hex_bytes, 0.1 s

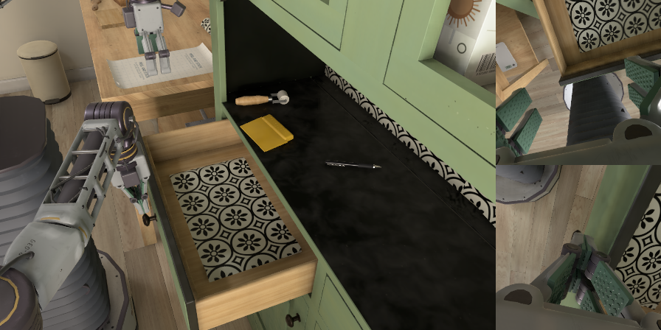R -243 662 659, 9 100 4, 93 -9 37, 0. L -221 428 891, 0 100 0, 37 0 -93, 112. Camera 1490, 0 64 77, 100 0 0

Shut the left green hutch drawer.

7FE8D282F7817F9800FFF800800800800800800000
